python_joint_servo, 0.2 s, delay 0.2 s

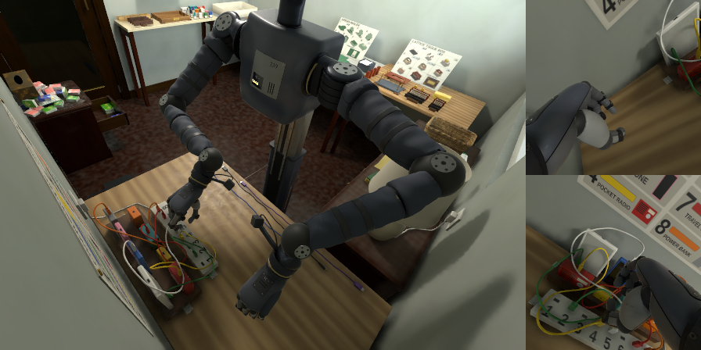R joints 47 9 -83 93 0 -76 85, 519 91 163, 21 13 -97, 98 5 21, 11, tips 18 28 106, 18 66 108, 6 43 74, -10 40 66, -22 39 60. L joints 83 73 -109 101 56 -38 46, 529 395 203, -5 0 -100, -100 2 5, 15, tips 15 -25 124, 15 -69 126, 6 -43 74, -10 -40 66, -21 -39 59. Torso joints 885. Base. Camera 708 497 856, -56 -42 -72, -69 71 12
right.servo_j([0.827, 0.161, -1.447, 1.629, 0.001, -1.335, 1.486])
right.gripper.move(0.011)
right.move_thumb(0.018, 0.028, 0.106)
right.move_index(0.018, 0.066, 0.108)
right.move_middle(0.006, 0.043, 0.074)
right.move_ring(-0.010, 0.040, 0.066)
right.move_little(-0.022, 0.039, 0.060)
left.servo_j([1.455, 1.272, -1.909, 1.765, 0.981, -0.661, 0.804])
left.gripper.move(0.015)
left.move_thumb(0.015, -0.025, 0.124)
left.move_index(0.015, -0.069, 0.126)
left.move_middle(0.006, -0.043, 0.074)
left.move_ring(-0.010, -0.040, 0.066)
left.move_little(-0.021, -0.039, 0.059)
torso.move(0.885)
base.move(0.000, 0.000, 0.000)

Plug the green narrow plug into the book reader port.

right.servo_j([0.925, 0.125, -1.544, 1.553, 0.072, -1.185, 1.279])
right.move_thumb(0.018, 0.028, 0.107)
right.move_little(-0.021, 0.039, 0.060)
left.servo_j([1.428, 1.333, -1.912, 1.778, 0.922, -0.582, 0.815])
left.move_middle(0.006, -0.044, 0.074)
left.move_little(-0.022, -0.040, 0.059)
torso.move(0.887)
